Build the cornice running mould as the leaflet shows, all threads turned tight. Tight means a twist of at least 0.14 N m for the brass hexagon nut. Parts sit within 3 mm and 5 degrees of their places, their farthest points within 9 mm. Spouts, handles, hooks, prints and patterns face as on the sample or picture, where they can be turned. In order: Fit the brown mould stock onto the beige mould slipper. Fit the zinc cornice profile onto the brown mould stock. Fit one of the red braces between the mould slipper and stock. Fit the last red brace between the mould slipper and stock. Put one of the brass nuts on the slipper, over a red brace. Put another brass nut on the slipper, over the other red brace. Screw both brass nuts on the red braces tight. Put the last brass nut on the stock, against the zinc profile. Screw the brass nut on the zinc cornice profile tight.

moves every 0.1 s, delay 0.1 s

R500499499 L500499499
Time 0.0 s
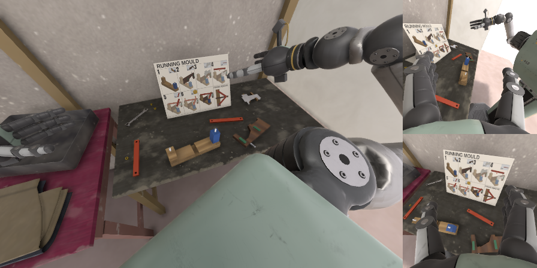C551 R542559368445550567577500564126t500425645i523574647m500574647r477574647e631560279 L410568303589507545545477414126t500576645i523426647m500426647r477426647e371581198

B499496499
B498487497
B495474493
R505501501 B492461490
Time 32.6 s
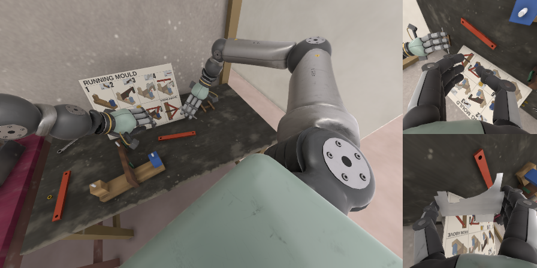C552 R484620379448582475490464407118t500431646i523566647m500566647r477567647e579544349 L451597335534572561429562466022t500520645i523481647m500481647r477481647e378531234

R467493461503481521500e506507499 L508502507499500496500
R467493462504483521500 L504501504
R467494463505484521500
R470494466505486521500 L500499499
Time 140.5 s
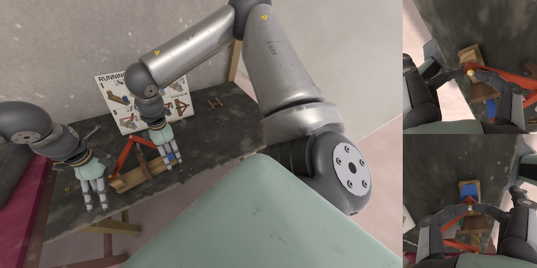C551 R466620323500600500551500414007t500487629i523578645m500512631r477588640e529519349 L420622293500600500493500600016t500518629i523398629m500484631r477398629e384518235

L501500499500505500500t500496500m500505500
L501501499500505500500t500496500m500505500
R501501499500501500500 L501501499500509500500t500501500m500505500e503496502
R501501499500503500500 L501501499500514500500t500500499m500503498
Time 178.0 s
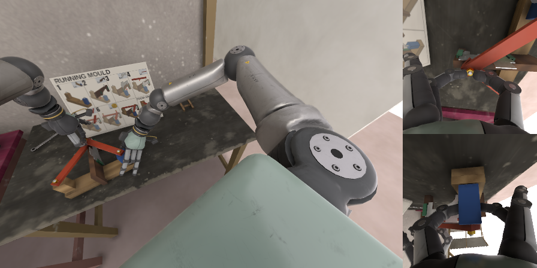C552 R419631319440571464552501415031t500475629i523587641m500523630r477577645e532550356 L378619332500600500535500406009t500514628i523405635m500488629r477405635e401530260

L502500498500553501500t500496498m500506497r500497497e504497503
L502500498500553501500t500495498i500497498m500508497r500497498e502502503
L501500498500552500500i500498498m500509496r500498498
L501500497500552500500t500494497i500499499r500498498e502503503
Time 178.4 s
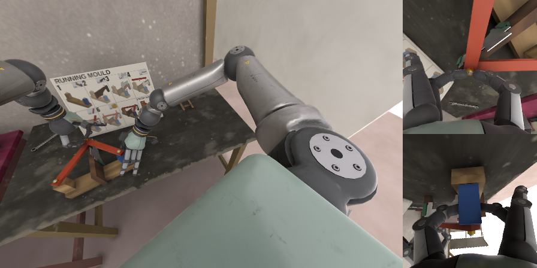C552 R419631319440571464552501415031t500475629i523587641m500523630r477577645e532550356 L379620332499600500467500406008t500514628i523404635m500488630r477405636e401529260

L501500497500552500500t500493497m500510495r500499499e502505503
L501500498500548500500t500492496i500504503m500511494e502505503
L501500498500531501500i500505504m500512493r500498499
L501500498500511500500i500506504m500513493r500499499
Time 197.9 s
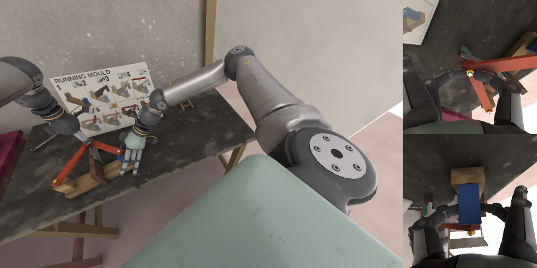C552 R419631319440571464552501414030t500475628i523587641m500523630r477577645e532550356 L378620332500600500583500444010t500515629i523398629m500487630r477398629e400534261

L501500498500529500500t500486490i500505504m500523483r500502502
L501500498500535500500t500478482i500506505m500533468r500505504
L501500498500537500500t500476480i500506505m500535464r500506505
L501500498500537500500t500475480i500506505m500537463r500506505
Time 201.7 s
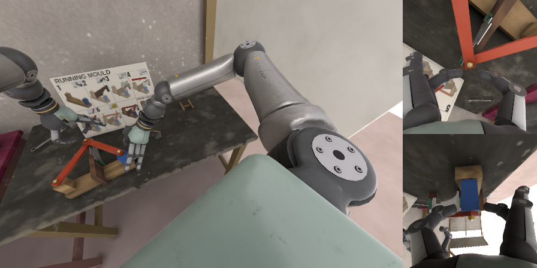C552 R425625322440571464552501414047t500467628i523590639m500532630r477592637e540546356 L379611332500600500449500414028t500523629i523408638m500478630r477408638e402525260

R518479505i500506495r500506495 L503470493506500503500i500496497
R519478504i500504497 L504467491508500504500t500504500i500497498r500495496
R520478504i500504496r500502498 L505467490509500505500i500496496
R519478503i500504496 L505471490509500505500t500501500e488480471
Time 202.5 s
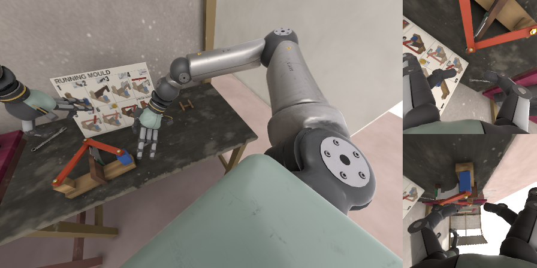C551 R439607327439571464552501414047t500467628i523602629m500532630r477601631e558539355 L381589327489597520448511415047t500534629i523401633m500469631r477397629e391509238

R500500499500500499500
Li500498498
R500499498
hold
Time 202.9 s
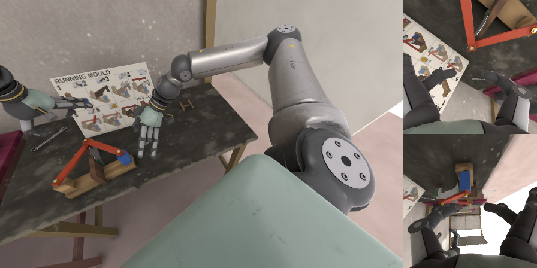C552 R440607327440571464552500414047t500467628i523602629m500532630r477601631e558538355 L381588327488597521448512415047t500534629i523398629m500469631r477397629e391508237

hold
hold
R500500498
hold
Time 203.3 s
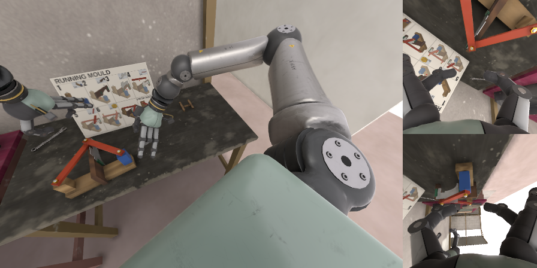C552 R440607327440571464552501414047t500467628i523602629m500532630r477601631e558538355 L381588327488597521448512415047t500534629i523397629m500469631r477397629e391508237

hold
hold
hold
hold
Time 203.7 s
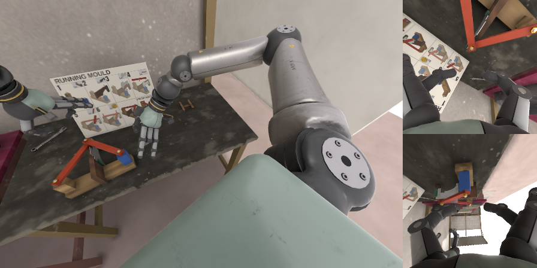C552 R440607327440571464552501414047t500467628i523602629m500532630r477601631e558538355 L381588327488597521448512415047t500534629i523397629m500469631r477397629e391508237

hold
hold
hold
hold
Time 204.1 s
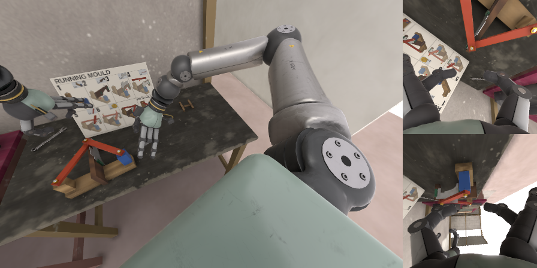C552 R440607327440571464552501414047t500467628i523602629m500532630r477601631e558538355 L381588327488597521448512415047t500534629i523397629m500469631r477397629e391508237

done
